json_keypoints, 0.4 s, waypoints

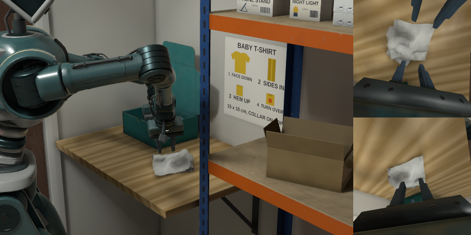R 461 34 97, 12 41 -90, -99 13 -7, 34. L 474 144 99, 7 -9 -99, -99 8 -8, 34. Base. Camera 53 -1578 754, 25 92 -31, 96 -27 -1
{"right": {"points": [446.9, -15.0, 205.4, 488.4, 31.0, 99.1, 434.6, 38.0, 95.1]}, "left": {"points": [464.8, 155.5, 218.3, 447.0, 146.2, 97.0, 500.5, 142.2, 101.4]}, "base": [0.0, 0.0, 0.000]}

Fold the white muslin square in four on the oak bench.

{"right": {"points": [434.4, -15.4, 205.4, 477.2, 29.9, 99.4, 423.5, 37.6, 94.9]}, "left": {"points": [452.9, 154.6, 217.9, 435.9, 145.6, 96.4, 489.3, 141.0, 101.2]}, "base": [-0.1, -0.1, 0.000]}
